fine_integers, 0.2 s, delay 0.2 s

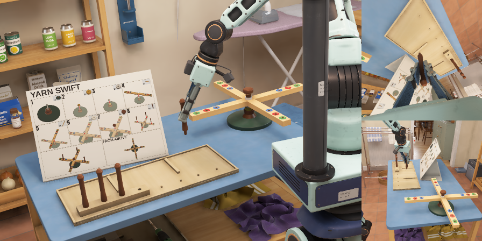R 444 305 1011, 13 42 -90, -96 29 0, 13. Camera -1073 648 1677, 89 -19 -40, -25 -96 -9
44394,30486,101143,-16426,22036,3758,1260

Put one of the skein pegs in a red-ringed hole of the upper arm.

49530,21895,102771,-12863,24030,2825,0
